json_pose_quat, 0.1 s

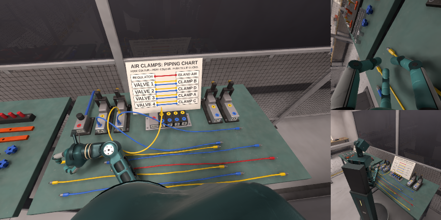R 494 217 51, 37 70 -62, -28 -55 -79, 26, tips 0 -21 152, 19 11 152, -18 10 153. Base. Head -34 51. Camera 93 -43 649, 52 -35 -78, -56 -83 0
{"arm": {"position": [0.494, 0.217, 0.051], "rotation": [0.425, -0.873, 0.213, -0.106], "gripper": 0.026, "thumb": [0.000, -0.021, 0.152], "index": [0.019, 0.011, 0.152], "middle": [-0.018, 0.010, 0.153]}, "base": [0.000, 0.000, 0.000], "head": [-0.593, 0.889]}

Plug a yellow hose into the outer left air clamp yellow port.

{"arm": {"position": [0.504, 0.223, 0.047], "rotation": [0.426, -0.874, 0.209, -0.104], "thumb": [0.000, -0.020, 0.151], "middle": [-0.018, 0.010, 0.152]}}
